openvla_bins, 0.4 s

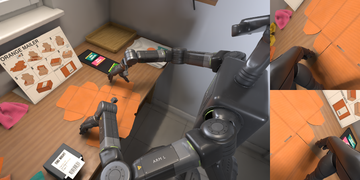R -105 -60 1158, 12 59 80, -99 -3 17, 96, tips 15 -12 123, 21 106 124, 4 106 125, -13 107 122, -28 104 102. L -203 218 904, 4 82 57, 93 18 -32, 96, tips 15 12 123, 21 -106 124, 4 -106 125, -13 -107 122, -28 -104 102. Base. Camera 856, 10 -68 -73

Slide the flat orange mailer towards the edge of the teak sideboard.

127 137 137 128 128 128 255 128 128 128 128 128 128 128 128 128 128 128 128 128 128 128 128 130 130 128 128 128 255 128 128 128 128 128 128 128 128 128 128 128 128 128 128 128 128 128 128
